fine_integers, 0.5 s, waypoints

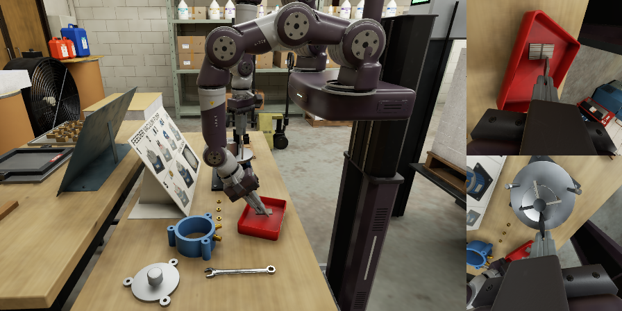R 319 -64 214, 0 0 -100, -71 -71 0, 3. L 275 185 53, -58 0 -81, -81 5 58, 3. Base. Camera 373 892 534, -2 -92 -40, -100 3 -1
31890,-6351,21415,-29009,11968,-23,325,27493,18477,5342,18173,-19067,-5813,325,0,0,0

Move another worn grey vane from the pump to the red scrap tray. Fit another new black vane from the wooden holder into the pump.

31904,-6353,21386,-29004,11966,-27,25,27436,18382,5375,18172,-19068,-5812,1825,6,12,0
